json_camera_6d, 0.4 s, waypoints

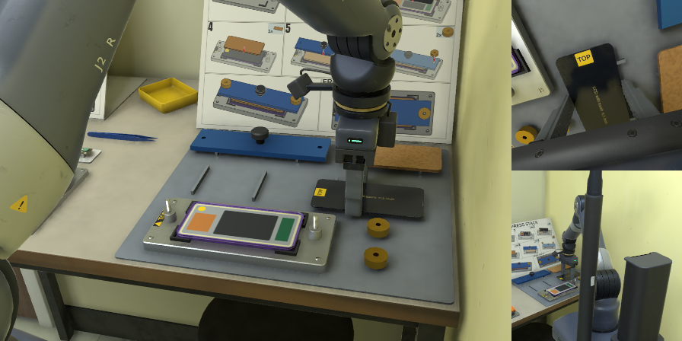R 136 26 776, 5 85 53, 25 -52 82, 68. Base. Camera 458, -6 -85 -53
{"arm": {"position": [0.136, 0.026, 0.776], "rotation": [-0.966, -0.088, 0.241, 0.251, -0.522, 0.815], "gripper": 0.068}, "base": [0.000, 0.000, 0.000]}

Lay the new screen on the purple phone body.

{"arm": {"position": [0.126, -0.001, 0.756], "rotation": [-0.967, -0.087, 0.241, 0.251, -0.525, 0.813], "gripper": 0.058}, "base": [0.000, 0.000, 0.000]}
